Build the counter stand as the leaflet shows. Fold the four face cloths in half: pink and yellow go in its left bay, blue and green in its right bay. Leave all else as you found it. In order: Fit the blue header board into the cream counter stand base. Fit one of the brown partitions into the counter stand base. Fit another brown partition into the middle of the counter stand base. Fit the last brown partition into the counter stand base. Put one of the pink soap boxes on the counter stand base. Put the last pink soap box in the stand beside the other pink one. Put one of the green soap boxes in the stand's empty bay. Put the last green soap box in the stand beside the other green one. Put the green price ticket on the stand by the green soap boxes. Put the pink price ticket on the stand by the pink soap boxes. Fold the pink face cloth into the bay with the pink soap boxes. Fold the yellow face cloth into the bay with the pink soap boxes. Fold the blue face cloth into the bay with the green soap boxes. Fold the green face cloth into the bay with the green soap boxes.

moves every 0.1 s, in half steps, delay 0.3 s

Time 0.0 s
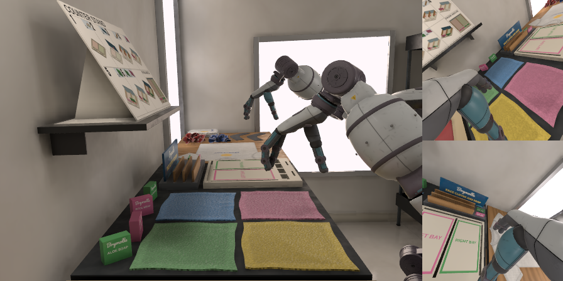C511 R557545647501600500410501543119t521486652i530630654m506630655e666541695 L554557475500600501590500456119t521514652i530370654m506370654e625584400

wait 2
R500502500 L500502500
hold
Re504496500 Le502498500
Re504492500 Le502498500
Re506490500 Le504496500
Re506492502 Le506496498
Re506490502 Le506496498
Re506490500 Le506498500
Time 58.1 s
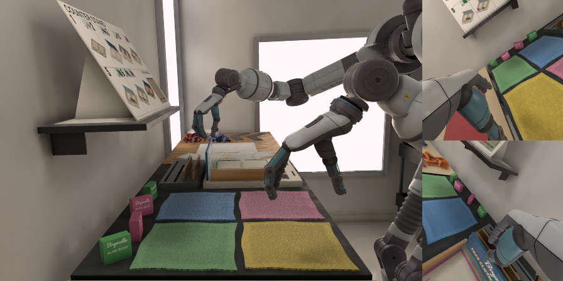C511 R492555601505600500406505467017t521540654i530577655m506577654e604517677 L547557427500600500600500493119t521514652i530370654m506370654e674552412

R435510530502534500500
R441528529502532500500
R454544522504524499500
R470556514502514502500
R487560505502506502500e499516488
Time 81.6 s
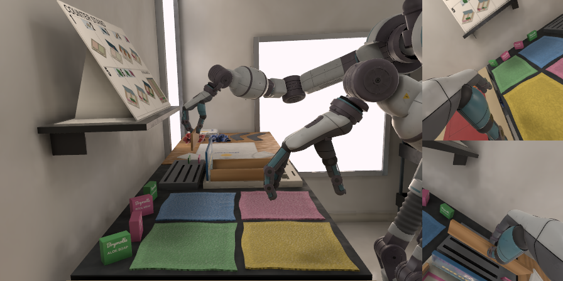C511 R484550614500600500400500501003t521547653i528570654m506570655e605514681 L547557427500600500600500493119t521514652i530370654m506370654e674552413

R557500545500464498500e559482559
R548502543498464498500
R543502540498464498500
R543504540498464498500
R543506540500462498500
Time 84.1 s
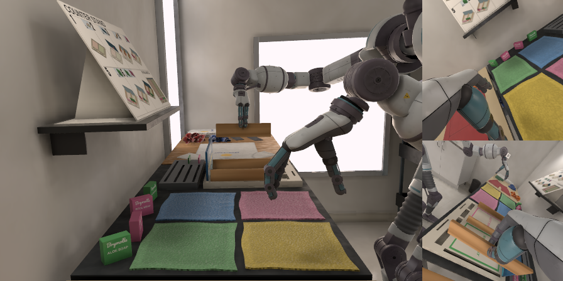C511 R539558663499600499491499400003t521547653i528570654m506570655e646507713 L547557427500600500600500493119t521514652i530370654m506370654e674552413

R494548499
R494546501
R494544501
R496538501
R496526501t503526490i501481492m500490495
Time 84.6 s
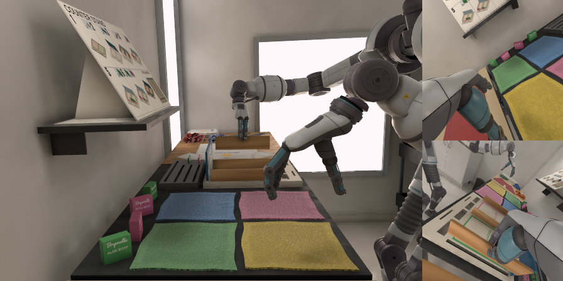C511 R537572663498600500492500400003t521547653i528570654m506570655e644512711 L547557427500600500600500493119t521514652i530370654m506370654e674552412

R498514500
R500506498
hold
hold
hold
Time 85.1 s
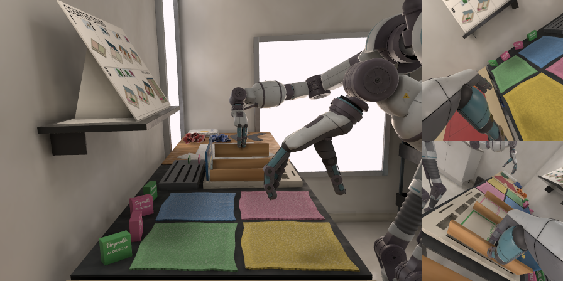C511 R537580663498600500492500400003t521547653i529570655m506570654e644514709 L547557427500600500600500493119t521514652i530370654m506370654e674552412

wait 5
R500500500500498500500
R500502500
R500504500
R498506500500500502500
R498506498500498502500
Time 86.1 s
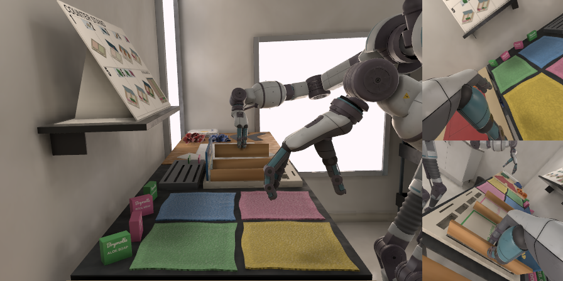C511 R537580663498600500493500400003t521547653i529570655m506570654e643515709 L547557427500600500600500493119t521514652i530370654m506370654e674552413

R500506498
R500506498
R500506500
R500504500500500502500
R500504502
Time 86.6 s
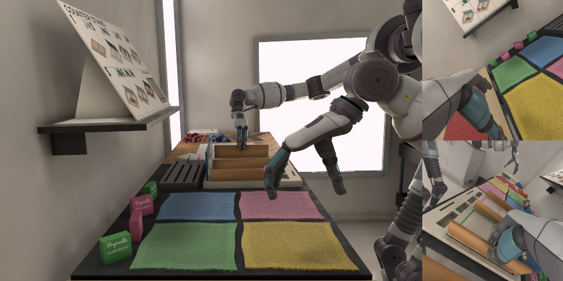C511 R536582663497600500494500400003t521547653i529570655m506570654e643515709 L547557427500600500600500493119t521514652i530370654m506370654e674552413

R500504502
R500506500
R500506498
R502504500
hold
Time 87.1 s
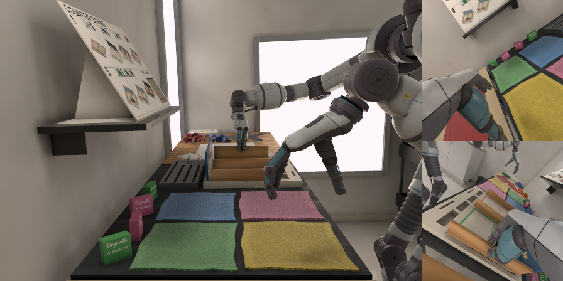C511 R536583663496600501494500400003t521547653i529570655m506570654e644516709 L547557427500600500600500493119t521514652i530370654m506370654e674552412

R504500501
hold
R502500500
hold
hold
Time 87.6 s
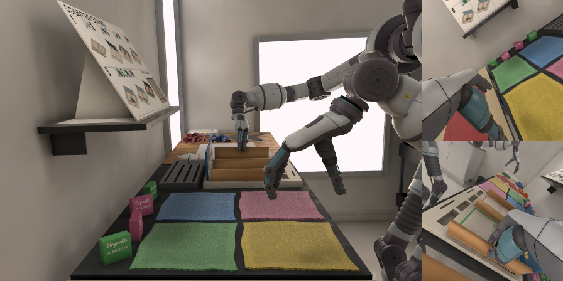C511 R537584663496600501494500400003t521547653i529570655m506570654e644516709 L547557427500600500600500493119t521514652i530370654m506370654e674552412

R502500500
hold
R502502500
R502504500500500498500
R502504500
R502506500499500496500
R502506500
R502508500
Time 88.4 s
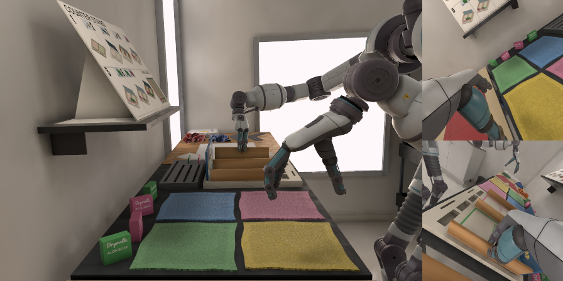C511 R537584663497600500494500400003t521547653i529570654m506570654e644516708 L547557427500600500600500493119t521514652i530370654m506370654e674552413

R502508500502500498500
R500508500
R500508500
R500510500
R502512500
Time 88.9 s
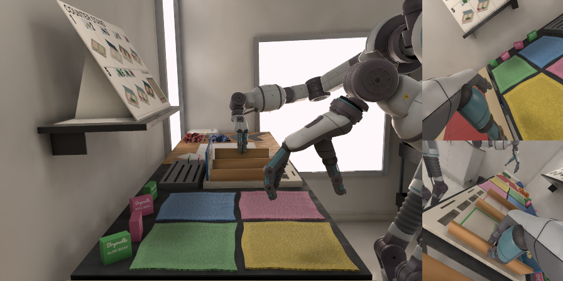C511 R537586663499600501494501400003t520547653i529570655m506570654e643517708 L547557427500600500600500493119t521514652i530370654m506370654e674552413

R502512500
R502510500
R502510500
hold
R502508500
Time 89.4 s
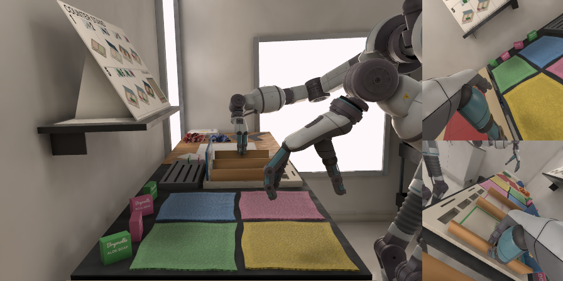C511 R536589663499600501494501400003t520547653i529570654m506570654e642518707 L547557427500600500600500493119t521514652i530370654m506370654e674552413

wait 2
Rt503520493i500486495m500492496
Rt501507498i500495499m500497499
R502506502t500499500i500501500m500501500
hold
Rm500501500
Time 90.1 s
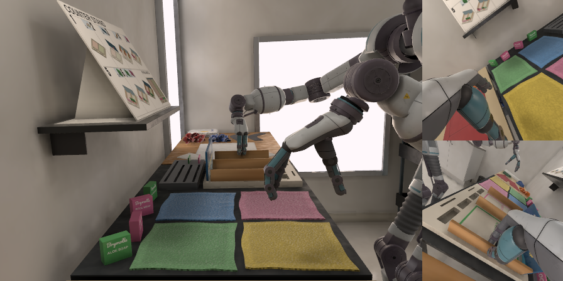C511 R536589663499600501494501400004t520546653i530570655m505570654e642518707 L547557427500600500600500493119t521514652i530370654m506370654e674552413

R500502500t500500499i500501500m500501500
Rt500498500i500503500m500503500
Rt501493500i500507500m500507500
Rt501491500i500509500m500508500
Rt501494500i500506500
